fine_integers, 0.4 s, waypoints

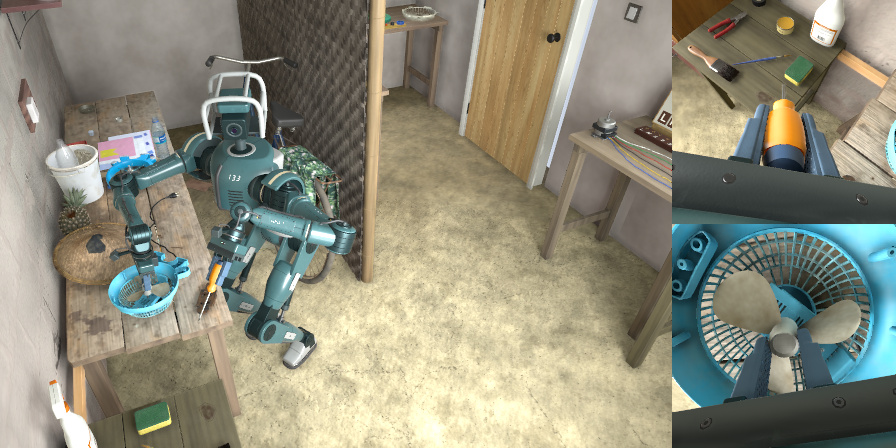R 498 -10 112, 13 -4 -99, -34 -94 0, 27. L 441 334 309, 71 12 -70, 5 -99 -12, 30. Base. Camera 1021 1305 1349, -59 -52 -62, -65 76 -1
49778,-1021,11231,30674,-5416,2060,2743,44092,33386,30858,-27758,16,-11544,2995,0,0,0

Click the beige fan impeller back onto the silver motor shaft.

50092,-1095,11142,30682,-5420,2065,53,44087,33380,30878,-27751,21,-11544,5,-5,-20,-1
